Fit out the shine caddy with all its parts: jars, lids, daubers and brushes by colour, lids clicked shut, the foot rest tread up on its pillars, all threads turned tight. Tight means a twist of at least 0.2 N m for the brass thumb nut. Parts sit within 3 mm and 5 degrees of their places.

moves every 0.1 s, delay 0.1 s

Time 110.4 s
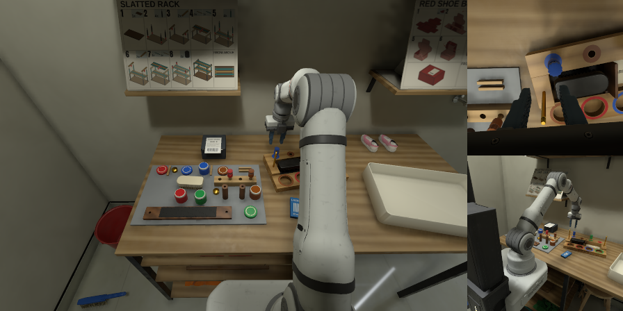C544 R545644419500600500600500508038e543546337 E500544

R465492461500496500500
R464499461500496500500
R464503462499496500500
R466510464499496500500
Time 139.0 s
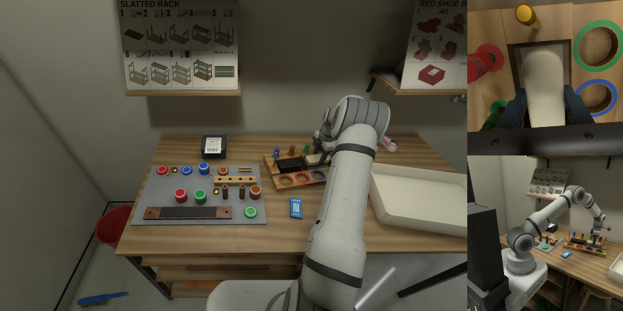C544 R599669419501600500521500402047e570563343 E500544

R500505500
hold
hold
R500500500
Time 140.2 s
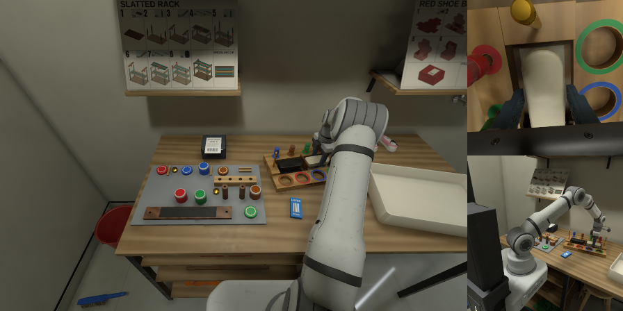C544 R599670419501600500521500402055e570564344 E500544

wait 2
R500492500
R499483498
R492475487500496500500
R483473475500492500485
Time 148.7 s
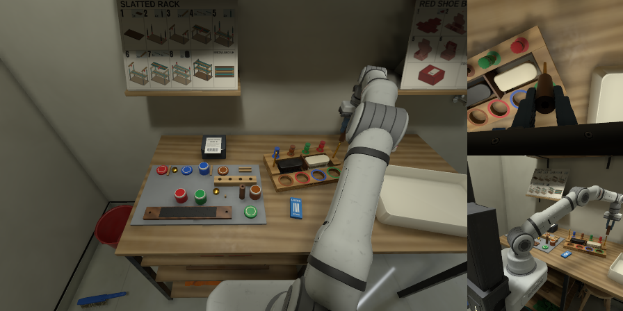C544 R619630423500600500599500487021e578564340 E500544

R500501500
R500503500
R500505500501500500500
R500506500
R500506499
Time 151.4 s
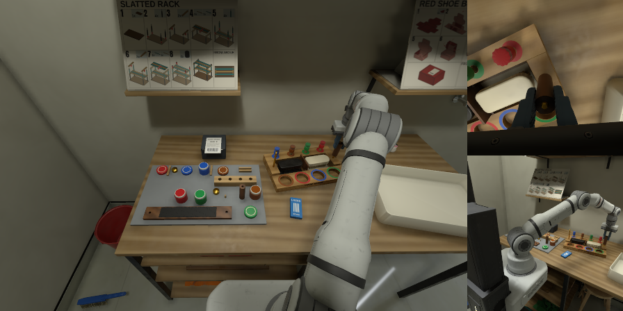C544 R619654423500600500599500487021e579569343 E500544

R500509500
hold
hold
hold
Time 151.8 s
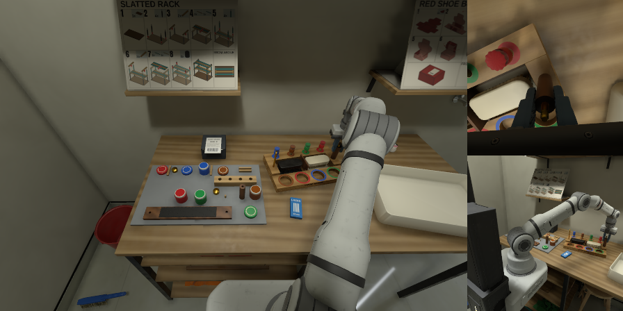C544 R619658423500600501599500487021e580571344 E500544

R500500500500500500511
hold
hold
hold
R500500499
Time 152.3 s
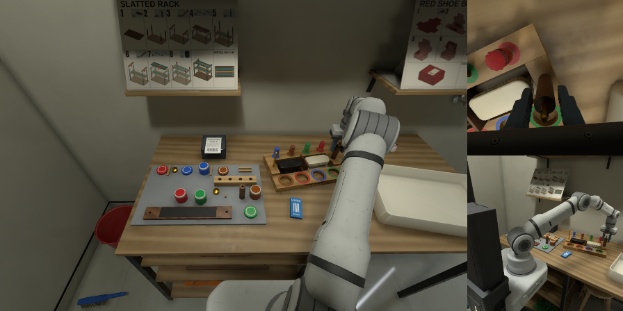C544 R619658423500600501599500487032e580571344 E500544

hold
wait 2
R500484500
R498468499
R489455495500501500500
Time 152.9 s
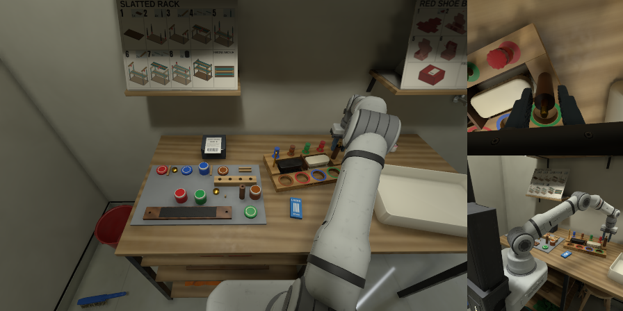C544 R619655423500600501599500487032e580570343 E500544

R477456489500503500500
R463466484500505500500
R453479478500507500507
R447492475499508500500
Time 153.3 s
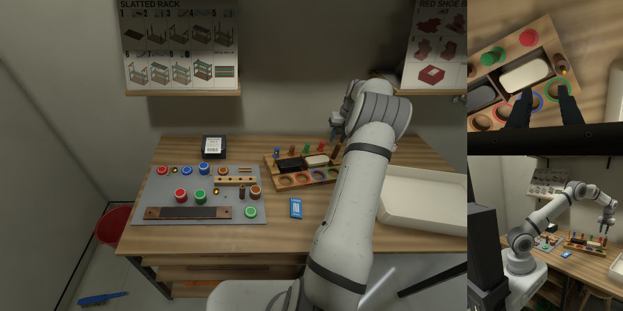C544 R609640418500600501598500482032e574557338 E500544

R445498475499509500500
R445503475499510500500
R445506475500511500500
R446507475500511501500
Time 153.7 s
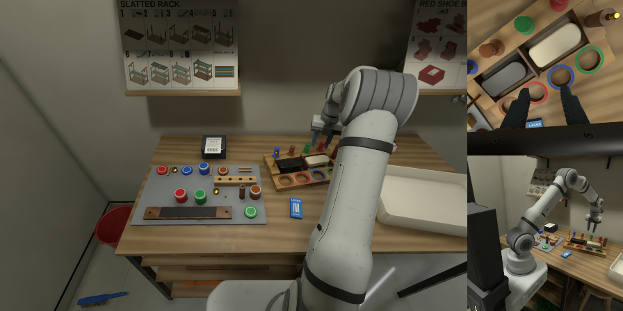C544 R587639408501600500595499469039e562542329 E500544

R446507475500511501500
R446508476499511501500
R445508475499511500500
R445508475500511500500
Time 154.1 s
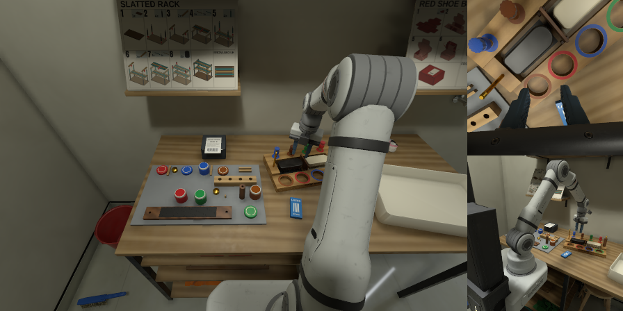C544 R565642398501600500589499455039e551534322 E500544

R446507475500511501500
R446507475500511501500
R446508476499511501500
R445508476500511500500
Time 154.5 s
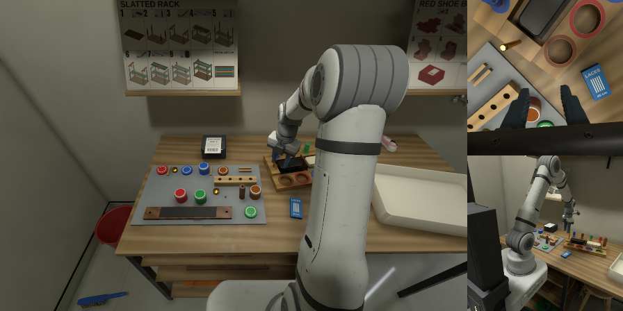C544 R543646388501600500581499442039e542529316 E500544

R446508475500510501500
R447508476500509501500
R450509477499507501500
R457512481499506500500
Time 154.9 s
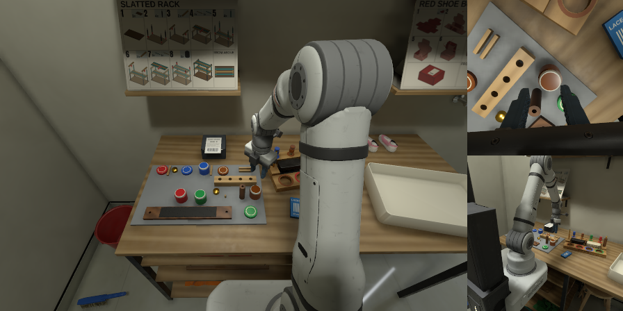C544 R521649378501600500572500431039e532526312 E500544

R467515485500504500500
R480515491
R490513495500501501500
R497508499
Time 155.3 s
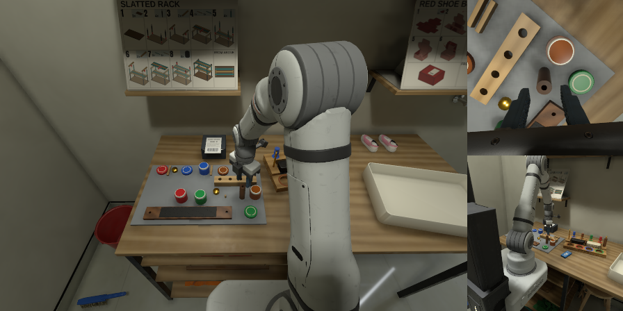C544 R510655372501600500569499428039e526527311 E500544

hold
hold
hold
R500509500
R500518500
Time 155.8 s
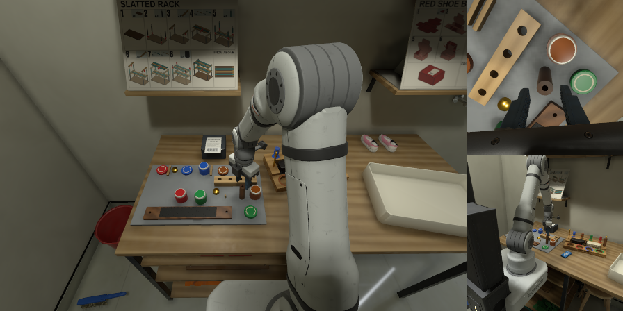C544 R509656372500600500569500427039e525528313 E500544

R500523500
R500521500
R500517499
R500512500
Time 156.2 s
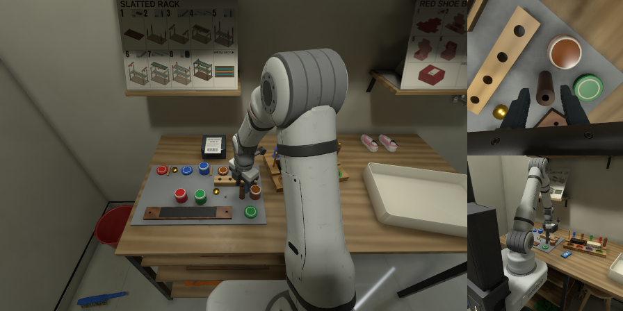C544 R509664372500600500569500427039e524531318 E500544

R500506500
hold
hold
R500500500500500500472
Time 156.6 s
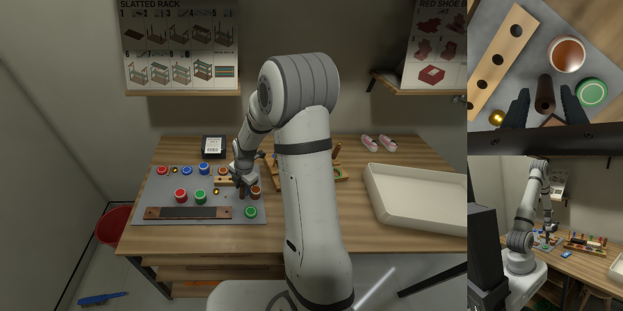C544 R509667372500600500569500427039e523533320 E500544

hold
hold
hold
hold
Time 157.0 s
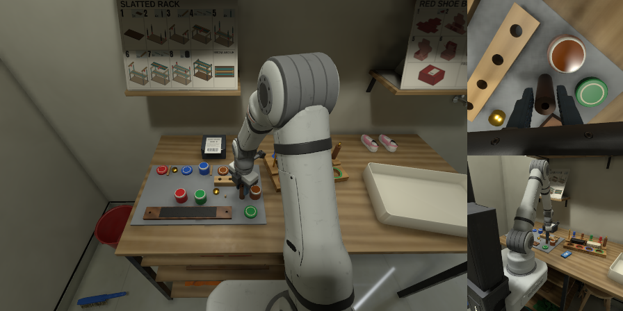C544 R509667372500600500569500427025e523533320 E500544

hold
hold
hold
R500486500
R502472501
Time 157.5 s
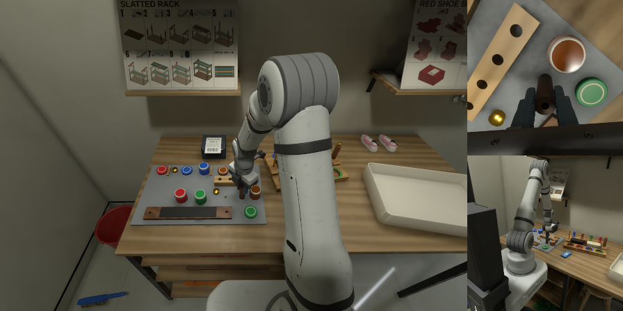C544 R509667372500600500569499427023e523533320 E500544

R510461509500495500500
R519460517500490500500
R525465525500485500500
R527472526500482500500
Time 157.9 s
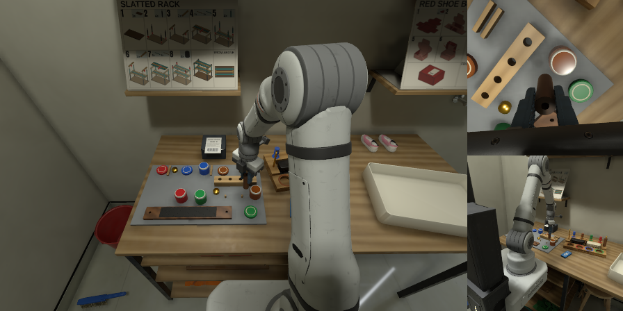C544 R514652377500600500575500434023e527528313 E500544

R527477526500480500500
R526480526500480500500
R525481524500480499500
R524482523500480499500
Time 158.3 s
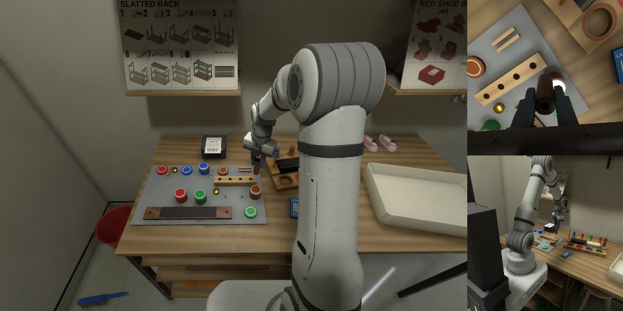C544 R525643387500600499590500457023e533528314 E500544

R524482523500480500500
R525482524500481500500
R526481525501481500500
R527480526501481500500
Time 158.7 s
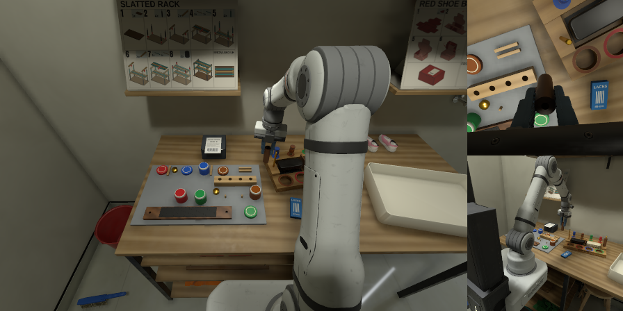C544 R535636397500600499599500483023e537529317 E500544

R526482525500483500500
R523487523500486499500
R516496516500491499500
R508504508501495500500
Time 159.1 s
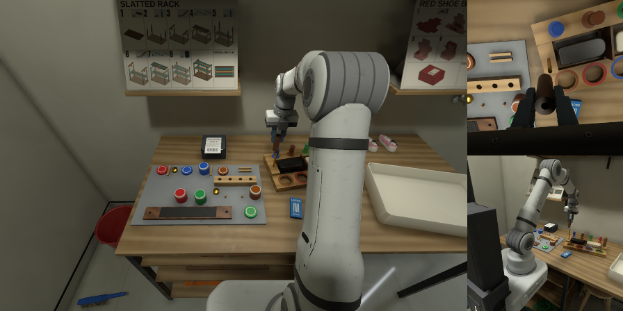C544 R544629407500600499600500505023e541532321 E500544

R503505502
hold
hold
R500501500
R500503500
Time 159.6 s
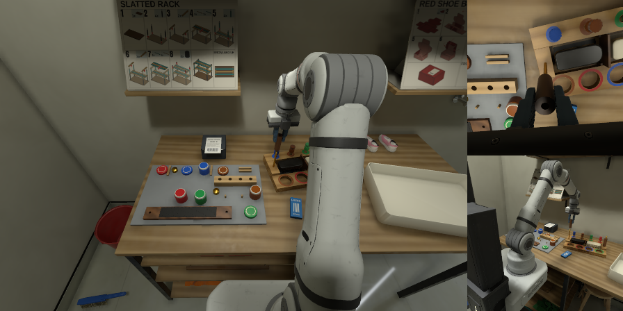C544 R546631408500600500600500508023e542534323 E500544

R500505500
R501505500
R501505500
R501505500
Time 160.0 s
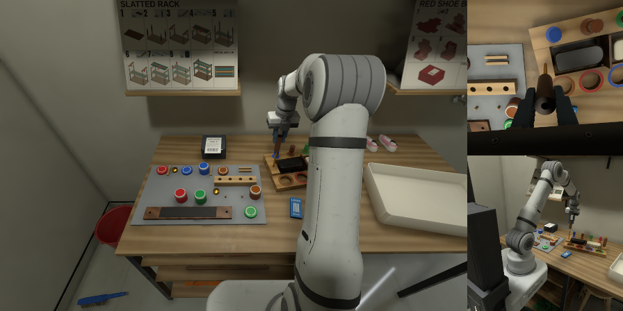C544 R546632408500600500600500508023e542534324 E500544

R500506500
R500506500
R500506500
R500506500
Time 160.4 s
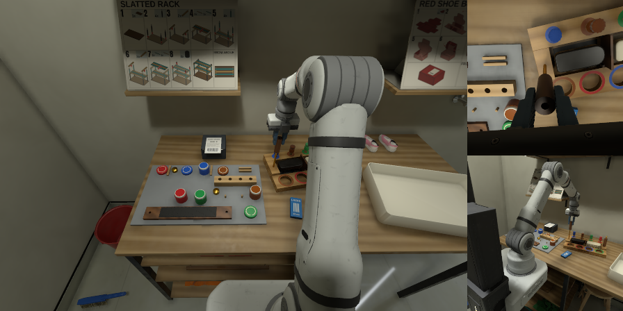C544 R546635408500600500600500508023e542535325 E500544

R500506500
R500506500
R500505499
R500500500
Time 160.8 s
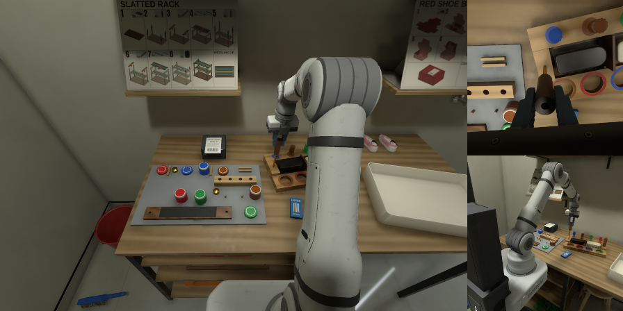C544 R546637408500600500600500508023e542536326 E500544

hold
hold
hold
hold
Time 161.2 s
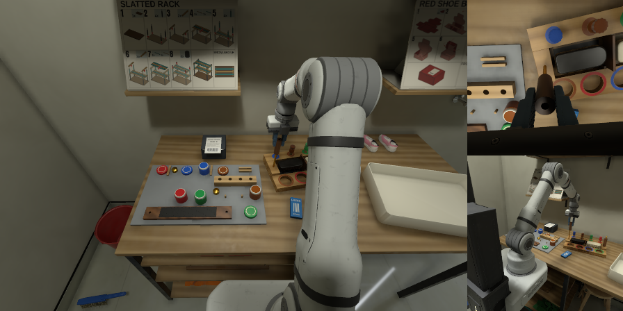C544 R546637408500600500600500508023e542535325 E500544

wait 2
R499500499
R499501499
hold
R501501501
hold
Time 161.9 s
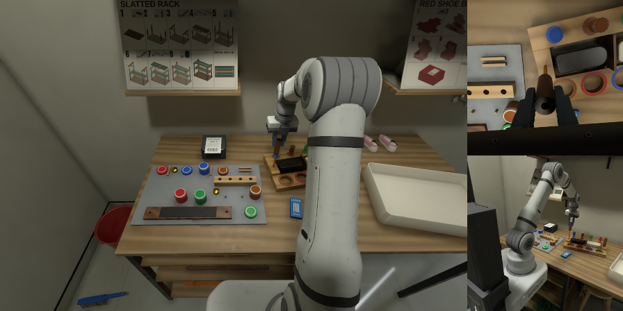C544 R546637408500600500600500508023e542535325 E500544

R499500501
hold
R500500500
R500501500500500500500
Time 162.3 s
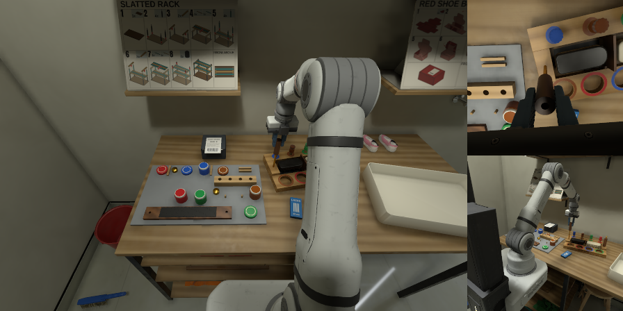C544 R546637408500600500600500508023e542536326 E500544

R500502500
R500502500
hold
hold
